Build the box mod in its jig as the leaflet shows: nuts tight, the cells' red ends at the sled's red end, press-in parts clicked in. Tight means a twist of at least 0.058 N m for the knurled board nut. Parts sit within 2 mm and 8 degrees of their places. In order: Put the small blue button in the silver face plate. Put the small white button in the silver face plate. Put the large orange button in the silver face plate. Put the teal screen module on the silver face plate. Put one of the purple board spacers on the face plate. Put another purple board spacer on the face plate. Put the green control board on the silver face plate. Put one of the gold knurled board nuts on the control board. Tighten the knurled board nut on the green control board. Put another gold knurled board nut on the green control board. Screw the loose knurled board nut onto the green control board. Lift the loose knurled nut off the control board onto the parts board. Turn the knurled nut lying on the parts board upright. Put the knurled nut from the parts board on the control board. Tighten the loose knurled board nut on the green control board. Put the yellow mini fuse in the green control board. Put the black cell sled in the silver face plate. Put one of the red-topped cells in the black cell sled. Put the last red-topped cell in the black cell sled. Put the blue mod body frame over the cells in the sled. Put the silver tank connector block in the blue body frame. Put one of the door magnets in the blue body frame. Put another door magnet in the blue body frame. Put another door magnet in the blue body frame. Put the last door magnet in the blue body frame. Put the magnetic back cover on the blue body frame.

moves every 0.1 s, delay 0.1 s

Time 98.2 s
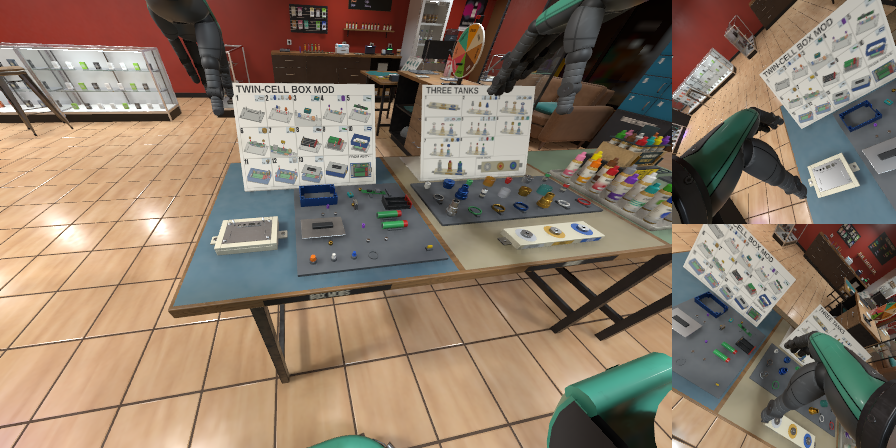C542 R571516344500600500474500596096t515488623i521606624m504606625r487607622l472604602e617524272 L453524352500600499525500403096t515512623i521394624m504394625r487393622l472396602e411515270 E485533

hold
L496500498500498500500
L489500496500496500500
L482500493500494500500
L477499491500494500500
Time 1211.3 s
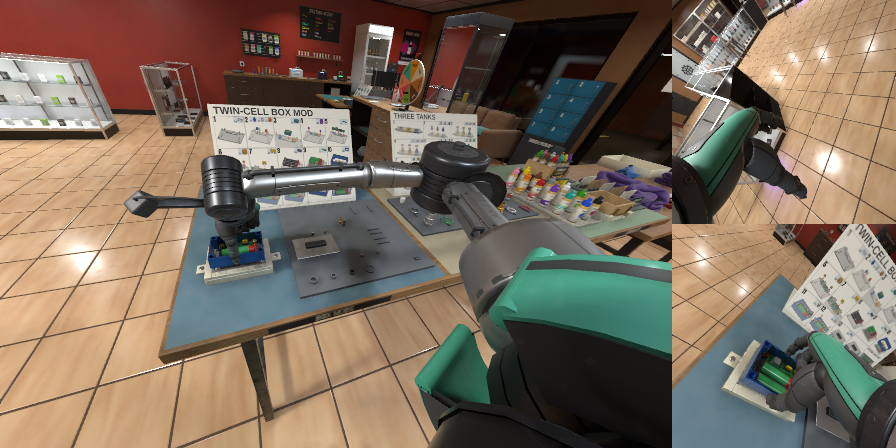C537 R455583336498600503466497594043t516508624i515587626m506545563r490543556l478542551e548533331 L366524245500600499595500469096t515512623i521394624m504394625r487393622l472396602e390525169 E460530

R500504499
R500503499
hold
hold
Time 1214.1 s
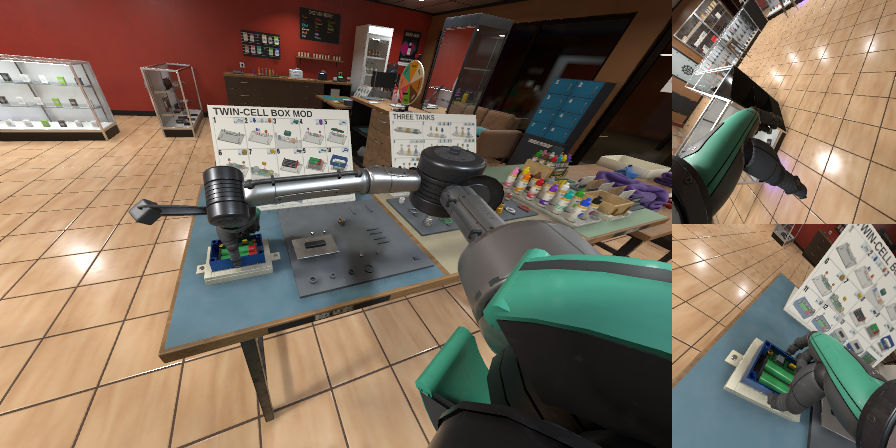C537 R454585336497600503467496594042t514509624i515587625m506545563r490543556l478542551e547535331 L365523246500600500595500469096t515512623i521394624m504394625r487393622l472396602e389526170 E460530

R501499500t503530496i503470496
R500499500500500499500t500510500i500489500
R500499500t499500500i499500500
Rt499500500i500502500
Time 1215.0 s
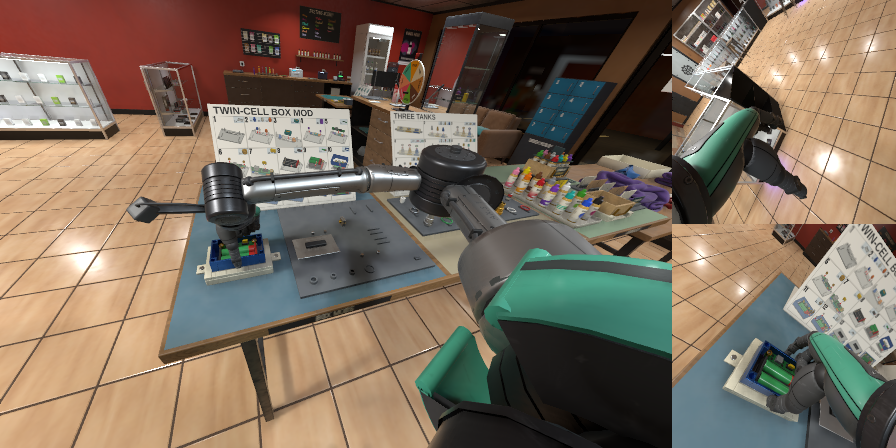C537 R455585336498600503467497594051t514503624i515593625m506545564r490542556l478541551e548534331 L366523245500600499595500469096t515512623i521394624m504394625r487393622l472396602e390525169 E460530

Rt501499500i500499500m500500506r500499504l500499503
Rm500500506r500497504l501498505
Rt500501500r500498503
Rr500499503
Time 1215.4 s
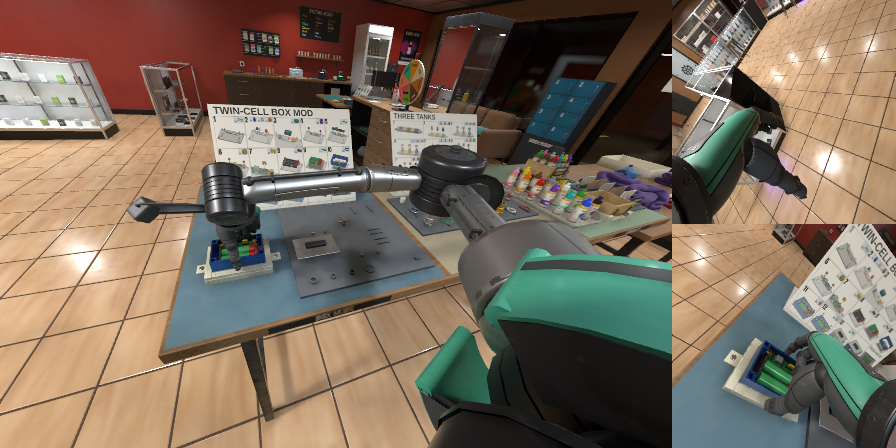C537 R455585336498600503467497594054t515500624i515593625m506544571r490540561l478540556e548534331 L366523245500600499595500469096t515512623i521394624m504394625r487393622l472396602e390525169 E460530

Rm500500501l500500502
Rr500500502
R500498500r500501502
R500491500
R502483501t500504500i500498500
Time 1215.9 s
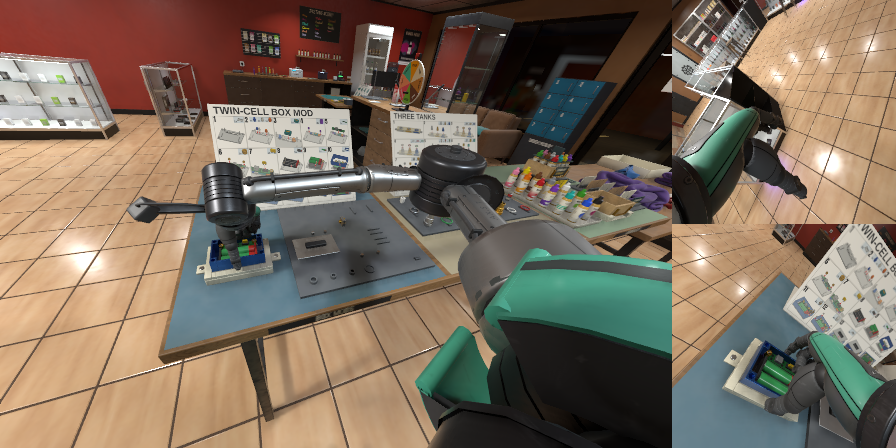C537 R455584336498600503467497594053t515501624i515593625m506544574r490540566l478539560e548534331 L366523245500600499595500469096t515512623i521394624m504394625r487393622l472396602e390525169 E460530

R509482505t500509500i500492500
R519486512t500513500i500488500
R531491522t500512500i500489500e535495495
R541494529500499500500t500511500i500488500
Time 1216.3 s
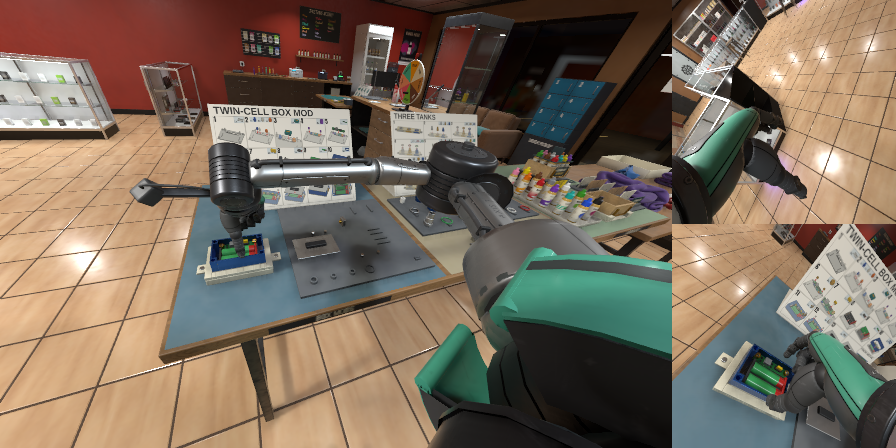C537 R458578338498600503467496594041t515509624i515585626m506544574r490540566l479539560e552532330 L366524245500600499595500469096t515512623i521394624m504394625r487393622l472396602e390525169 E460530

R545497531t500505500i500493500
R546500531t501507499i501491499m500500499r500500499l500500499
R545501532t500498500i500498500m500500501r499500500l501500500
R546502532t500502500i500498500m500500501
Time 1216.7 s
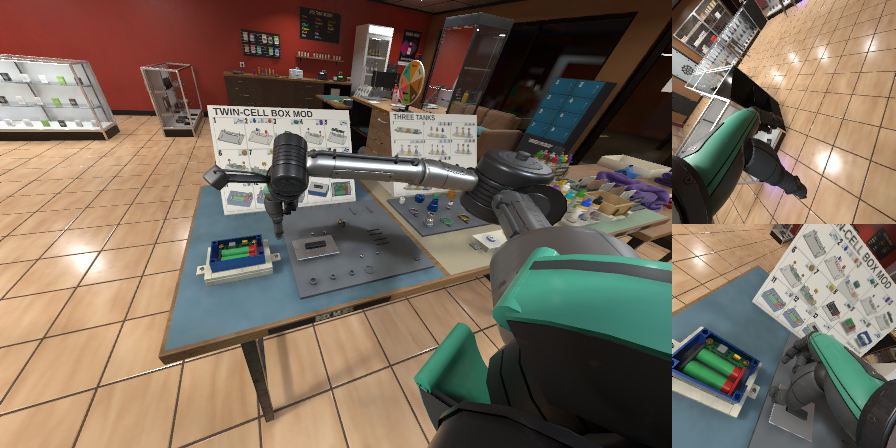C536 R477576354498600503465496593023t515520624i516572625m506544574r490540565l478539559e575533327 L366523246500600499595500470096t515512623i521394624m504394625r487393622l472396602e391525170 E460530

R546504532t500507499i500492499m500500499l500500499
R546505531t501522495i502479494m500500497r500500497l500500498
R545506531500499500500t500500501i499500500m500500501r501500500l501500500
R544507530t499494502i499508502m500500502l500500501
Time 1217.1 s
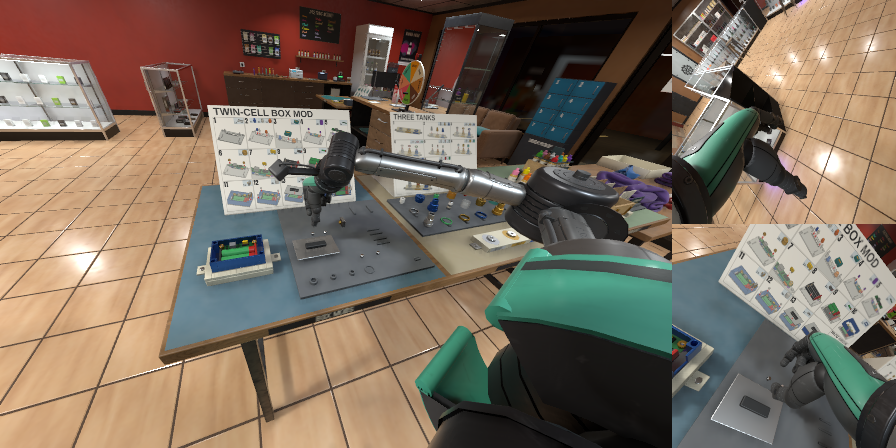C536 R493578366498600503465496593011t516527623i516564624m506544573r490540565l478539559e587534320 L366523246500600499595500470096t515512623i521394624m504394625r487393622l472396602e391525170 E460530

R539508528m500500502r500500502
R533510523
R523510516t500499500
R514509509
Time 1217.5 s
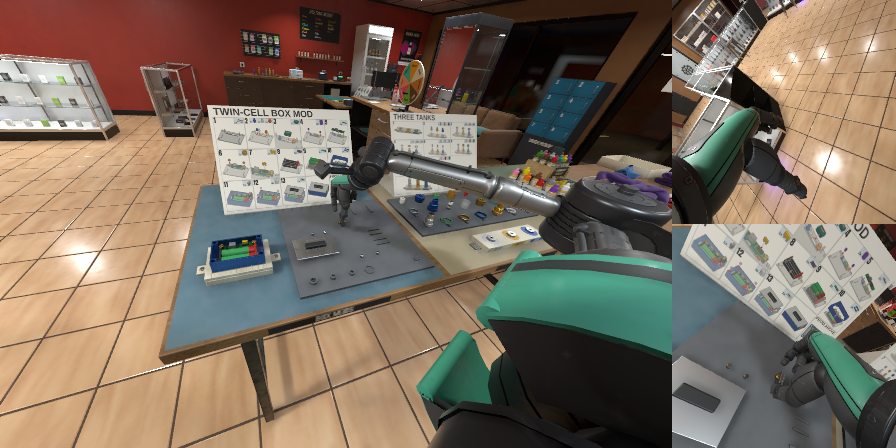C536 R511582379498600503464496593021t515522625i515571626m506543575r490540566l478539560e596535312 L366523246500600499595500470096t515512623i521394624m504394625r487393622l472396602e391525170 E460530

R506506504
R502502501
hold
hold
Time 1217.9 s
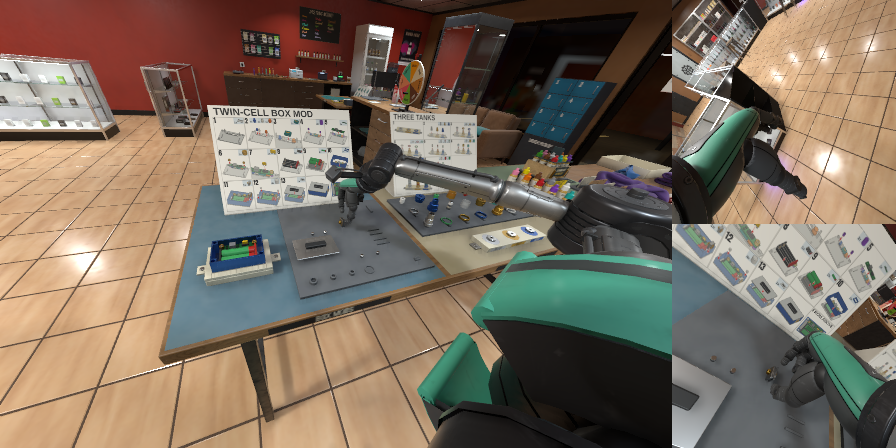C536 R513584381498600503464496593021t515522625i515571626m506543575r490540566l478539560e597535312 L366523246500600499595500470096t515512623i521394624m504394625r487393622l472396602e391525170 E460530

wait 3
R497504501
R495508502t500503500i500498500
R496510502t500502500
R499509501i500499500
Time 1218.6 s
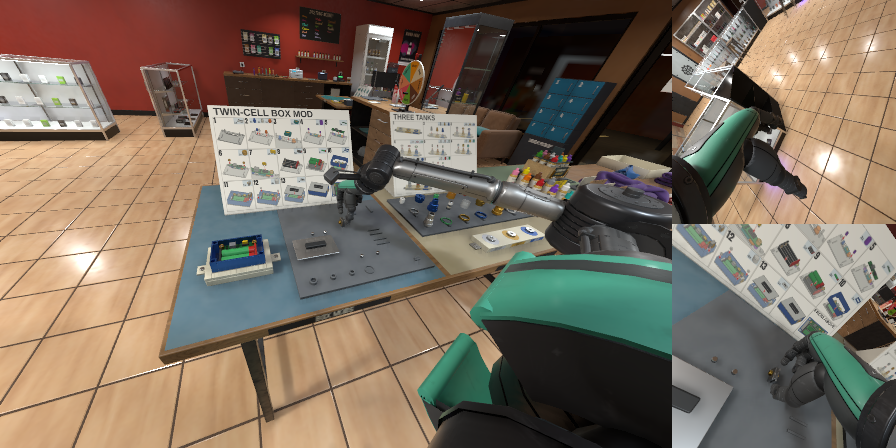C536 R512586381498600503464496593019t515523625i515570626m506543574r490540566l478539560e596535313 L366523246500600499595500470096t515512623i521394624m504394625r487393622l472396602e391525170 E460530

R500506500
hold
hold
Rt500503500i500496500
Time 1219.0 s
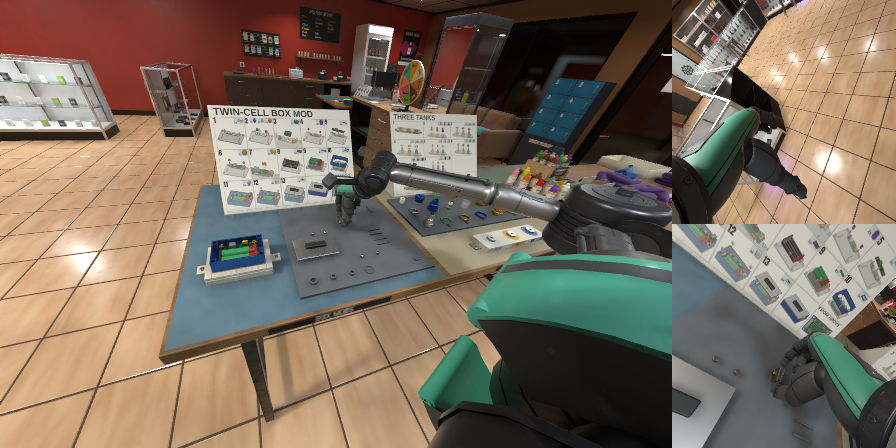C536 R512588381498600503464496593018t515524625i515570626m506543574r490540566l478539560e596536313 L366523246500600499595500470096t515512623i521394624m504394625r487393622l472396602e391525170 E460530

Rt500506500i500494500
Ri500494500
Rt500505500i500494500
Rt500503499i500496499
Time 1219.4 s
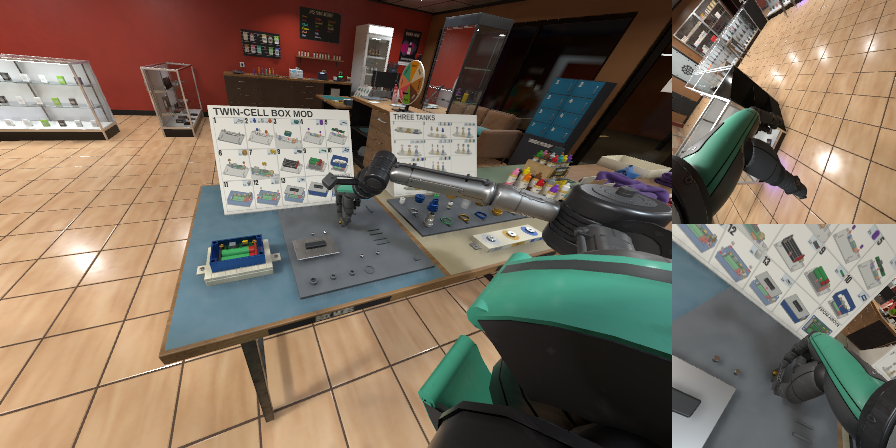C536 R512588381498600503464496593012t515528625i515565626m506543574r490540566l478539560e596536313 L366523246500600499595500470096t515512623i521394624m504394625r487393622l472396602e391525170 E460530

Rt501510497i502489497m500500498r500500498l501500498
Rt502517495i503483494m500500497r500500497
Rt502520494i503482494m500500497l501501497
Ri503481493m500500497r500500497
